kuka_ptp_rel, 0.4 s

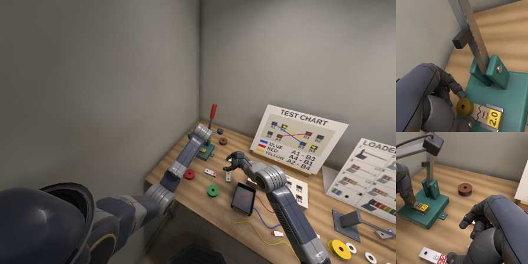R joints 40 27 -71 107 22 -63 58, 493 -3 127, 5 60 -80, 100 -9 0, 26, tips 15 18 124, 15 75 126, 6 43 74, -10 40 66, -22 39 59. L joints -1 36 -15 73 -18 -82 46, 614 176 66, -1 0 -100, -85 -53 0, 17, tips 14 -25 124, 16 -69 125, 6 -44 68, -10 -40 61, -22 -40 55. Torso joints 599. Base. Camera 113 24 666, 70 21 -68, 29 -96 0

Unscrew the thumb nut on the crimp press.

R: GRIP(26.3)
L: PTP_REL {A1 10.61, A2 -1.91, A3 -0.10, A4 2.87, A5 27.68, A6 9.16, A7 -46.54}
L: GRIP(9.7)
L: SET_thumb({thumb_x 0.9, thumb_y -4.8, thumb_z 0.0})
L: SET_index({index_x -1.1, index_y 3.8, index_z 0.0})
L: SET_middle({middle_x 0.0, middle_y 0.0, middle_z 5.8})
L: SET_ring({ring_x 0.1, ring_y 0.4, ring_z 5.0})
L: SET_little({little_x 0.7, little_y 1.0, little_z 4.5})
